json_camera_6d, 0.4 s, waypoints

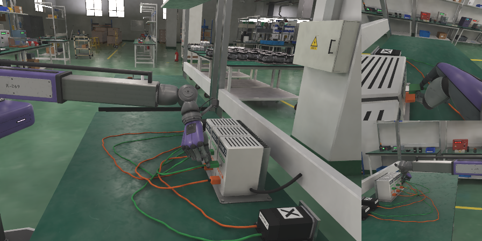R 89 130 846, 42 88 22, -29 36 -89, 0, tips 14 37 121, 15 65 123, 7 34 78, -8 30 70, -17 31 62. Base. Camera 499, 4 -95 -32
{"arm": {"position": [0.089, 0.130, 0.846], "rotation": [0.859, -0.314, -0.405, -0.288, 0.359, -0.888], "gripper": 0.000, "thumb": [0.014, 0.037, 0.121], "index": [0.015, 0.065, 0.123], "middle": [0.007, 0.034, 0.078], "ring": [-0.008, 0.030, 0.070], "little": [-0.017, 0.031, 0.062]}, "base": [0.000, 0.000, 0.000]}

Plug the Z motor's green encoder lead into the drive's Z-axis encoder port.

{"arm": {"position": [0.095, 0.129, 0.848], "rotation": [0.862, -0.311, -0.400, -0.283, 0.358, -0.890], "gripper": 0.000, "thumb": [0.016, 0.045, 0.119], "index": [0.017, 0.050, 0.120], "middle": [0.007, 0.032, 0.072], "ring": [-0.008, 0.030, 0.064], "little": [-0.016, 0.031, 0.058]}, "base": [0.000, 0.000, 0.000]}
